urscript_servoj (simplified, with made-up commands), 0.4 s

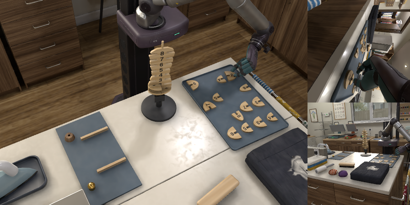R joints -32 61 28 82 108 -98 -96, 456 218 920, -25 -77 -59, 95 -31 0, 7, tips 15 31 124, 15 62 126, 6 44 74, -10 40 66, -21 39 59. Torso joints 712. Base. Camera 1210 -653 1950, -57 33 -75, 49 87 1
servoj([-0.5640, 1.0580, 0.4811, 1.4334, 1.8890, -1.7052, -1.6745])
rq_move(237)
set_thumb([0.015, 0.031, 0.124])
set_index([0.015, 0.062, 0.126])
set_middle([0.006, 0.044, 0.074])
set_ring([-0.010, 0.040, 0.066])
set_little([-0.021, 0.039, 0.059])
set_torso([0.712])
set_base([0.000, 0.000, 0.0000])

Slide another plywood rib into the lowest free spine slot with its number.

servoj([-0.5595, 1.0392, 0.4841, 1.4668, 1.8922, -1.7025, -1.6542])
rq_move(180)
set_thumb([0.015, 0.013, 0.124])
set_index([0.014, 0.080, 0.126])
set_base([0.000, 0.000, 0.0001])
